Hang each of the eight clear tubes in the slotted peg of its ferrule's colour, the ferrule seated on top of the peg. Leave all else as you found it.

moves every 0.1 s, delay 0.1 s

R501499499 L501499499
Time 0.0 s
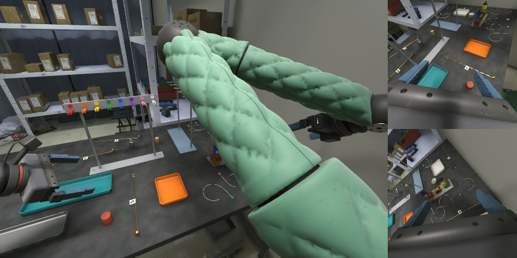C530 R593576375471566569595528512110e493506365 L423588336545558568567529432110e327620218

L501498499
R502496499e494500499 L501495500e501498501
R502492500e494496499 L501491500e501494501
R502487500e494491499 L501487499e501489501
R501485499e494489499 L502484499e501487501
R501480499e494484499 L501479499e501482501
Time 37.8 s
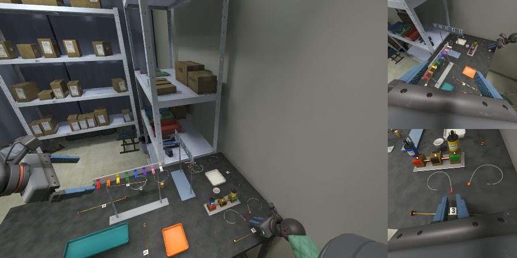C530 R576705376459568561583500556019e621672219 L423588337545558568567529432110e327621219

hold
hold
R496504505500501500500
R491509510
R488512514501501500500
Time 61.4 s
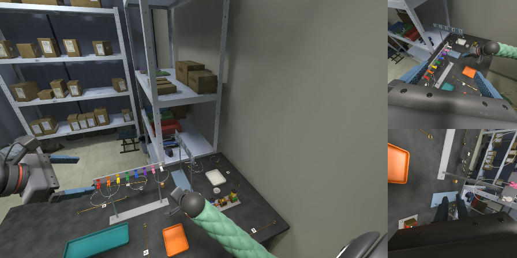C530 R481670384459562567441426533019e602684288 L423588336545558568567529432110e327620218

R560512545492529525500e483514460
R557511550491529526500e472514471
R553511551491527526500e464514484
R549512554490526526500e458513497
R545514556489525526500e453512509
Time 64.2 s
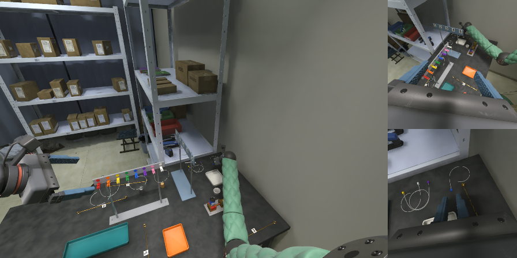C530 R543701483479572566595500531019e545679322 L423588336545558568567529432110e327620217

hold
R497506507
R493514514
R490518520
R491519520499501500500
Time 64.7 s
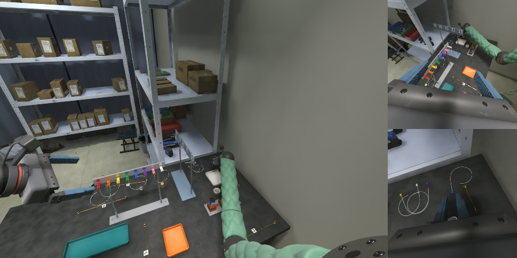C530 R541705487479572566595500531019e544677324 L423588336545558568567529432110e327620217

R493516517e499487522
R496513511
R498509507
R498507505
R499505502
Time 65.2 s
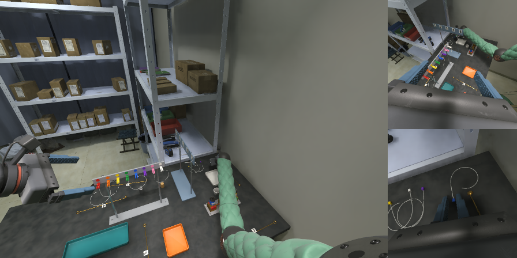C530 R538713494479572566595500530019e543673331 L424588335545558568567529432110e327620217

hold
hold
R501498499500500500487
hold
hold
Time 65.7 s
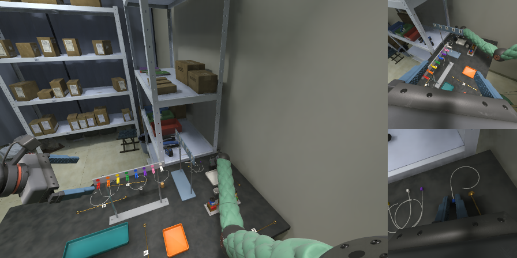C530 R537714495479572566595500530007e543672332 L423588336545558568567529432110e327620217

hold
R500497499
R500490499
R501480498
R502470494
R503466489
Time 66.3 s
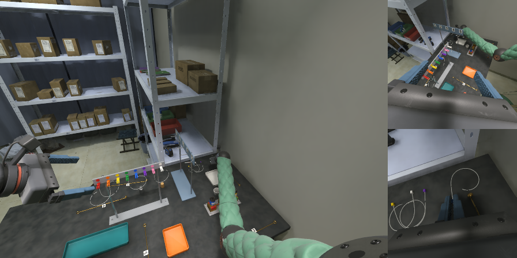C530 R538709495479572566595500530007e542672332 L423588335545558568567529432110e327620217

R504466488e501501497
R504470489
R503481493
R501492497
hold
